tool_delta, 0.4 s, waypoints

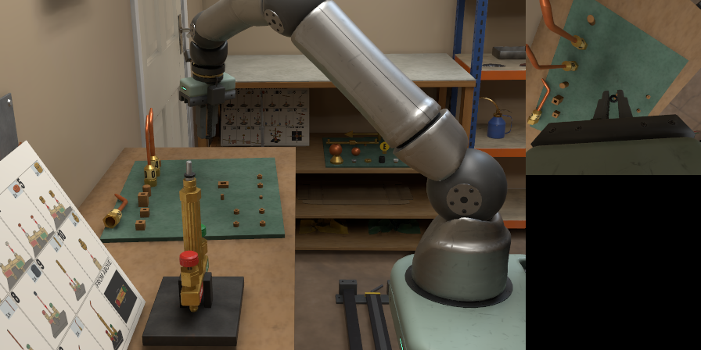R -129 422 1427, -8 99 12, 82 0 58, 14. Base. Camera 549, -1 35 94, 100 2 0

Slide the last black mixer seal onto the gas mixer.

R393427433497499521486 B500500500
